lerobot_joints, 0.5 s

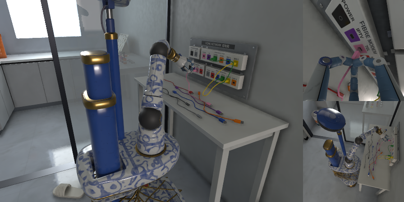R joints -50 27 6 76 -58 64 141, 556 374 116, 78 -16 -60, 18 -86 47, 1, tips 0 -9 133, 4 3 131, -8 7 134. Torso joints 261. Base. Camera -255 -726 443, 37 84 -39, 91 -41 -1
{"j1.pos": -50.4, "j2.pos": 27.4, "j3.pos": 5.7, "j4.pos": 75.7, "j5.pos": -57.8, "j6.pos": 64.4, "j7.pos": 141.3, "grip.pos": 0, "thumb_x.pos": 0.0, "thumb_y.pos": -8.9, "thumb_z.pos": 132.7, "index_x.pos": 4.2, "index_y.pos": 2.9, "index_z.pos": 131.3, "middle_x.pos": -8.2, "middle_y.pos": 6.9, "middle_z.pos": 133.7, "t1.pos": 261.4, "forward.pos": 0.0, "left.pos": 0.0, "turn_left.pos": 0.0}

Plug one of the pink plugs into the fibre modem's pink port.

{"j1.pos": -50.1, "j2.pos": 28.2, "j3.pos": 5.4, "j4.pos": 74.6, "j5.pos": -58.0, "j6.pos": 64.2, "j7.pos": 141.0, "grip.pos": 0, "thumb_x.pos": 0.0, "thumb_y.pos": -0.1, "thumb_z.pos": 126.0, "index_x.pos": -4.5, "index_y.pos": -3.1, "index_z.pos": 123.5, "middle_x.pos": 2.7, "middle_y.pos": -2.1, "middle_z.pos": 123.4, "t1.pos": 261.4, "forward.pos": 0.1, "left.pos": 0.0, "turn_left.pos": 0.0}
